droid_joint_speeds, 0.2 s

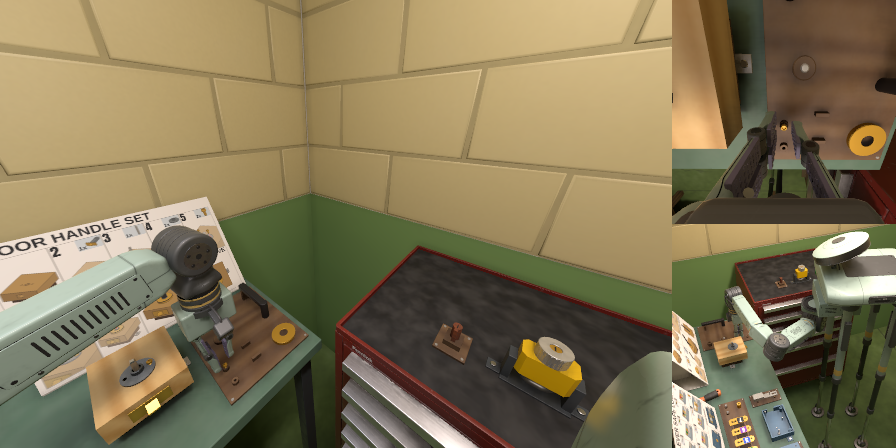R joints -59 104 72 120 69 98 100, 614 -29 44, 0 0 -100, 26 -97 0, 19. Torso joints 619. Base. Camera 232 -52 475, 75 -51 -42, -57 -82 0

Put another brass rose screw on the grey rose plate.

[-0.01, -0.05, 0.08, 0.05, 0.08, -0.06, -0.02, 0.84, 0.000, 0.000, 0.000, 0.00]
